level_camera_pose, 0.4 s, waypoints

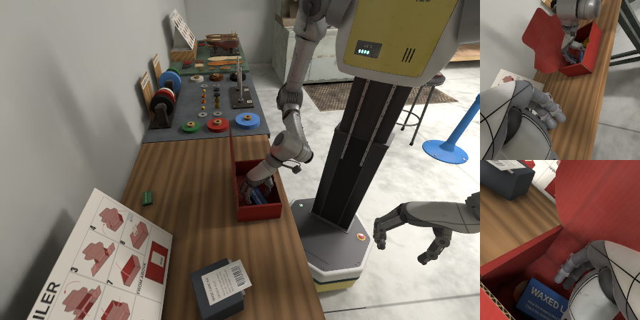R 50 681 572, 0 100 -4, -94 -2 -34, 57, tips 13 14 134, 25 88 136, 7 87 135, -12 88 131. L 336 472 254, -15 96 -21, 82 0 -57, 59, tips 12 -13 134, 25 -88 135, 7 -88 136, -12 -89 131. Base. Camera 715, -2 65 76, 100 2 0
R512670393500600496406498466057t500500500i500500500m500500500r500500500 L584618314485596479582500443059t500500500i500500500m500500500r500500500 B500500500

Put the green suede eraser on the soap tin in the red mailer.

R515655396499600496406498466058t499500500m500499500 L584618314485596479582500443060 B500500501
